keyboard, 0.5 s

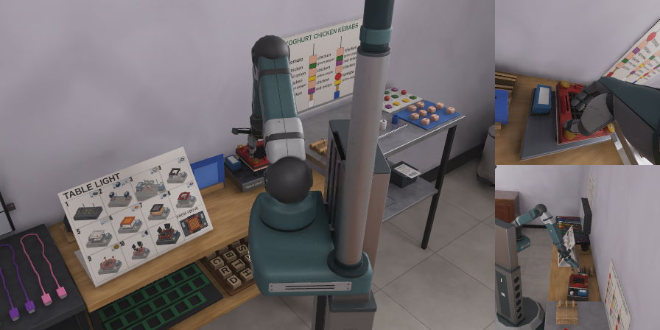R -12 894 1481, -15 99 5, 8 -4 100, 32, tips 15 24 124, 24 70 125, 6 71 125. Base. Camera 1033, -2 54 84, 100 3 0

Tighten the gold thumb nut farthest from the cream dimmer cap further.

> a32 r7 w58 i2 q27 l19 x1
